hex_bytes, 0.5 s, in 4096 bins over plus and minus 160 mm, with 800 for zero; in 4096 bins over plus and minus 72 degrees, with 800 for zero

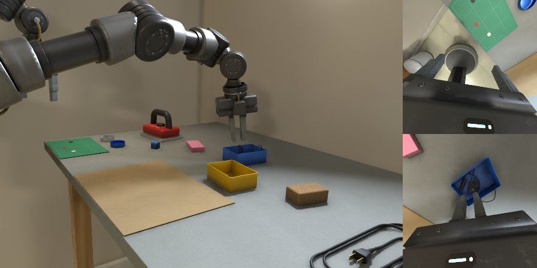R 114 221 916, 12 99 9, 98 -13 13, 17. L -480 121 953, 0 100 0, 93 0 -37, 110. Camera 1153, 1 23 97, 100 -3 0

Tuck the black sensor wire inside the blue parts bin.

6D3A2182D79B873D67CA3800800800800800800000
